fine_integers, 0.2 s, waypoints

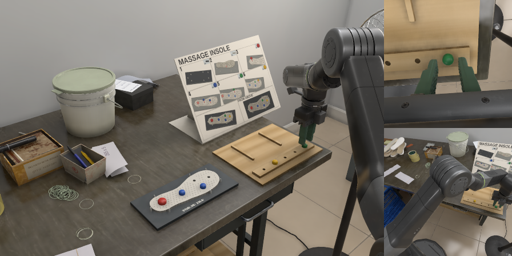R 690 -285 798, 0 0 -100, 30 -96 0, 29. Base. Camera -170 473 1473, 80 -33 -51, -38 -93 0
68996,-28453,79754,-31057,-4708,37,2939,0,0,0

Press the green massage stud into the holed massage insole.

68959,-28472,78536,-31062,-4707,28,2939,-3,-7,-4
